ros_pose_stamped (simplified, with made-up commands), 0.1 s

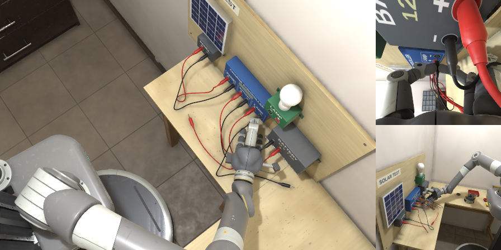R 662 -37 128, 69 71 -12, -3 -14 -99, 3, tips 0 -16 159, 30 107 171, 0 10 161, -30 94 176. Base. Camera 272 -275 1388, 15 26 -95, 85 -52 0
pose: {position: {x: 0.6624, y: -0.0369, z: 0.1282}, orientation: {x: -0.704, y: 0.254, z: -0.275, w: 0.604}}
gripper: {position: 0.0029}
thumb: {thumb_x: 0.0000, thumb_y: -0.0161, thumb_z: 0.1594}
index: {index_x: 0.0303, index_y: 0.1073, index_z: 0.1708}
middle: {middle_x: 0.0000, middle_y: 0.0101, middle_z: 0.1614}
ring: {ring_x: -0.0303, ring_y: 0.0938, ring_z: 0.1764}
base: {forward: 0.0000, left: 0.0000, turn_left: 0.000}

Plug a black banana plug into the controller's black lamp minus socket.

pose: {position: {x: 0.6638, y: -0.0372, z: 0.1285}, orientation: {x: -0.704, y: 0.254, z: -0.275, w: 0.604}}
gripper: {position: 0.0000}
thumb: {thumb_x: 0.0000, thumb_y: 0.0020, thumb_z: 0.1474}
index: {index_x: 0.0303, index_y: 0.1079, index_z: 0.1700}
middle: {middle_x: 0.0000, middle_y: -0.0174, middle_z: 0.1419}
ring: {ring_x: -0.0303, ring_y: 0.0944, ring_z: 0.1764}
base: {forward: 0.0001, left: 0.0000, turn_left: 0.000}
